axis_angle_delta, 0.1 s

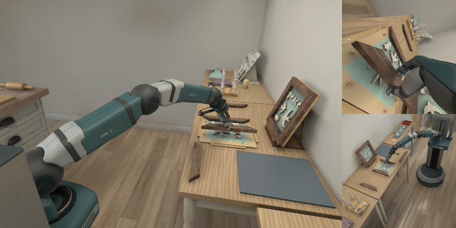R 702 -494 927, -5 -46 -89, 100 -9 -1, 32, tips 15 24 124, 23 70 125, 7 72 125. Base. Camera -279 -398 1432, 89 18 -42, 20 -98 1

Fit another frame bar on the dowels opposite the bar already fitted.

position: 0.1 0.0 0.0; rotation: -0.45 0.81 -0.38 0.2; gripper: 1.7; thumb: 0.2 3.0 -1.0; index: -0.1 -1.2 -0.3; middle: -0.1 -1.8 -0.6
base: -2.7 0.0 -0.2
